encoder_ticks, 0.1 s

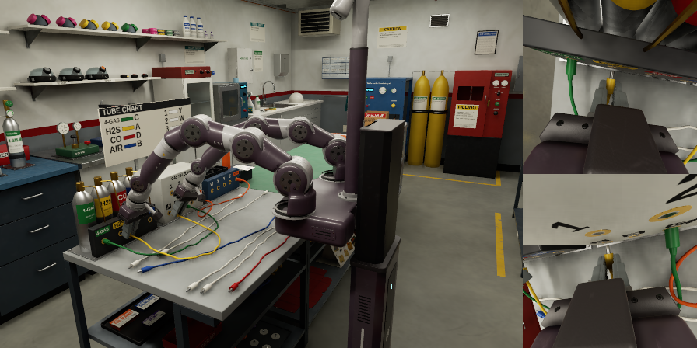R joints -25 61 13 57 7 20 22, 638 86 53, 43 24 -87, -1 -96 -27, 15. L joints 16 56 8 72 13 21 -27, 637 331 65, 41 3 -91, 0 -100 -3, 15. Torso joints 749. Base. Camera -385 1137 623, 49 -83 -28, -86 -50 -2
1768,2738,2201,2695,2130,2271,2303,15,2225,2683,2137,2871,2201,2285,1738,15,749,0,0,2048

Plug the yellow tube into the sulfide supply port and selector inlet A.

1771,2750,2194,2680,2131,2282,2300,0,2224,2693,2132,2857,2195,2292,1746,0,749,0,0,2048
